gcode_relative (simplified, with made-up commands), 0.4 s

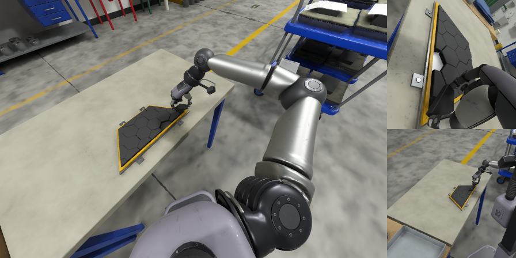R 482 -111 58, 0 -1 -100, 6 100 -1, 34, tips 13 8 104, 12 70 105, 5 38 53, -8 35 48. Base. Head -21 58. Camera 115 -27 474, 50 -19 -85, -36 -93 0

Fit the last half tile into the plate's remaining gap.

G91 G1 X-25.4 Y59.0 Z-10.0 A0.3 B-0.1 C22.1 S18.3
